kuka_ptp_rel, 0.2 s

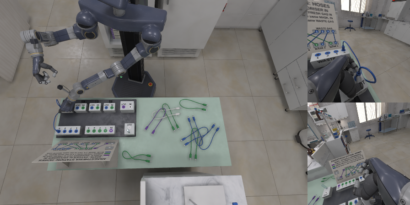R joints 66 80 -43 102 88 -79 63, 505 -234 1161, 20 74 -65, 97 -26 0, 14, tips 17 27 107, 18 67 108, 6 44 74, -10 40 66, -22 39 60. L joints -53 59 20 28 -28 -32 71, 576 -339 817, 7 -68 -73, -99 -10 -1, 3, tips 16 -34 106, 19 -58 109, 6 -45 63, -10 -43 57, -22 -42 51. Torso joints 507. Base. Camera 790 376 1963, -36 -5 -93, -25 97 4

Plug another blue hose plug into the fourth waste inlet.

R: PTP_REL {A1 -0.07, A2 -0.06, A3 -0.09, A4 -0.25, A5 -0.04, A6 0.06, A7 -0.20}
R: GRIP(14.0)
L: PTP_REL {A1 0.45, A2 0.30, A3 -0.25, A4 -2.26, A5 -1.00, A6 1.66, A7 1.35}
L: GRIP(0.0)
